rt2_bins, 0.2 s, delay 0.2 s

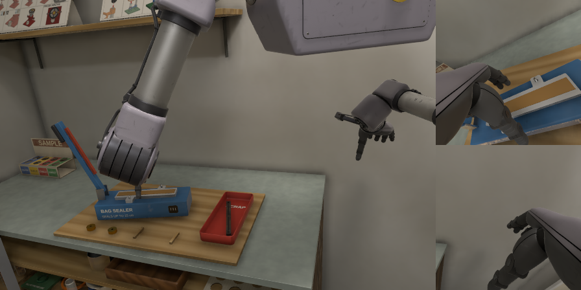R 305 -285 172, 33 -8 -94, 55 -79 26, 96, tips 15 -12 123, 26 105 124, 5 106 125, -16 106 122, -40 102 103. L 416 439 109, 0 0 -100, -100 3 0, 96, tips 15 10 123, 25 -99 125, 5 -103 125, -11 -40 66, -27 -38 60. Base. Camera -562 318 570, 93 -14 -34, -18 -98 -9

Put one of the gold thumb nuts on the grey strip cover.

0 128 128 128 128 128 128 0 128 128 128 128 128 128 128 128 128 128 128 128 128 128 128 114 149 130 134 113 183 77 128 126 128 127 133 128 128 134 128 128 128 128 128 128 128 128 128 128
